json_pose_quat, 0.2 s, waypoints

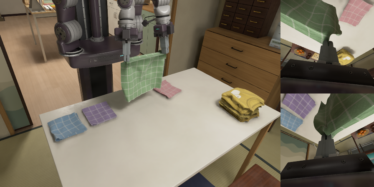R 400 -45 1091, 32 -17 -93, 50 87 1, 2. L 406 160 1093, 20 7 -98, -38 93 -1, 2. Base. Camera 1063 -414 1420, -69 47 -56, 54 84 4
{"right": {"position": [0.400, -0.045, 1.091], "rotation": [0.181, 0.256, 0.949, -0.041], "gripper": 0.002}, "left": {"position": [0.406, 0.160, 1.093], "rotation": [0.107, -0.191, 0.976, 0.017], "gripper": 0.002}, "base": [0.000, 0.000, 0.000]}

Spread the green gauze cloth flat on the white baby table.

{"right": {"position": [0.400, -0.048, 1.090], "rotation": [0.188, 0.259, 0.946, -0.047], "gripper": 0.000}, "left": {"position": [0.407, 0.163, 1.092], "rotation": [0.107, -0.189, 0.976, 0.022], "gripper": 0.000}}
